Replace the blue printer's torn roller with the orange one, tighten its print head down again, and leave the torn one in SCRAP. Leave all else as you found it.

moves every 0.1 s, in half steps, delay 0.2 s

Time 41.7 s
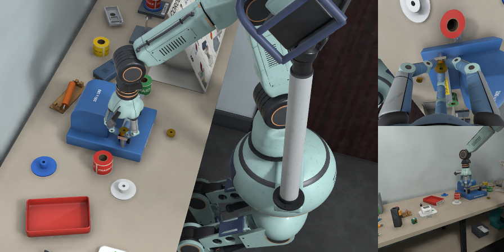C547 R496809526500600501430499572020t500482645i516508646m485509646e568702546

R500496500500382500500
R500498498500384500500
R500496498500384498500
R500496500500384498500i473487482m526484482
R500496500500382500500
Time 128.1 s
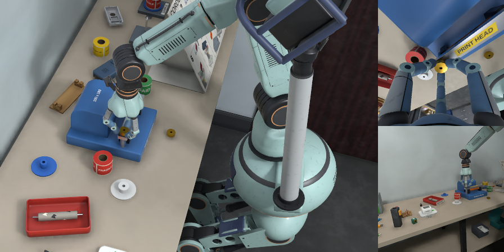C547 R496808526500600500599500514022t500481646i516509646m483510646e568702546

R500500500500582500500m507496497
R500500500500606500500i493497497
R500498500500616500500t500507497i492496496m509495496
R500498500500618500500t500508497i491495496m510494495
R500500500500618500500t500508496i490495495
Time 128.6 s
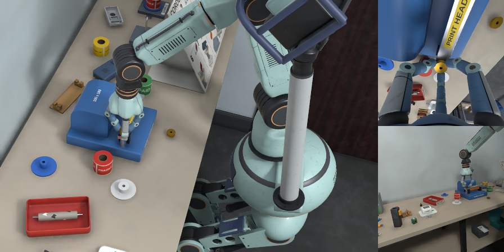C547 R496808526500600500586500448023t500481646i516509646m483510646e568702546

R500498500500620500500m510493495
R500498500500618498500
R500498500500616498500
R500498500500618500500
R500498500500620500500
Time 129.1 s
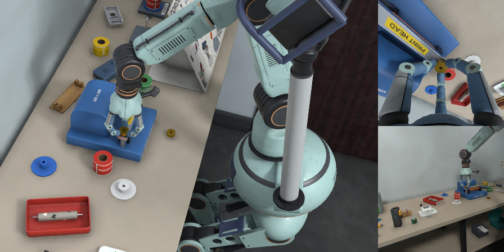C547 R496808526500600499491499400022t500481646i516509645m483510646e568702546

R500498500500620500500
R500498500500618498500
R500498500500614498500
R500498500500616500500
R500498500502618500500
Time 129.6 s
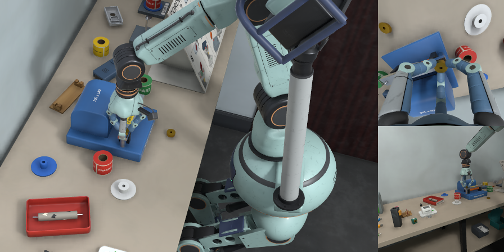C547 R496808526500600499406500465022t500481646i516509645m483510646e568702546

R500498500500618500500
R500498500500616500500
R500498500500618500500
R500498500500618500500
R500498500500616500500
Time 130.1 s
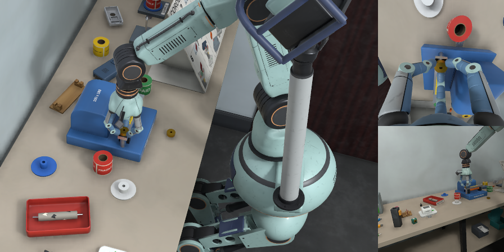C547 R496809526500600500427500569022t500481646i516509645m483509646e568702546

R500498500500616498500
R500498500500618498500
R500498500500620500500
R500498500502616500500
R500498500502618500500
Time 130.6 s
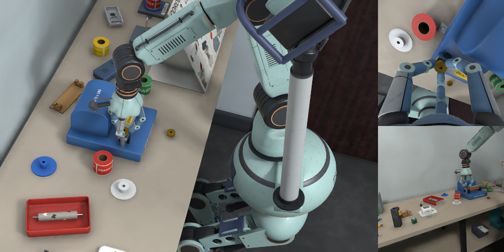C547 R496809526500600500529500596022t500481646i516509645m483509646e568702546

R500498500500608500500i491494495m511494494
R500498500500570500500
R500498500500524500500
hold
Rt500506498i492496496m508495496
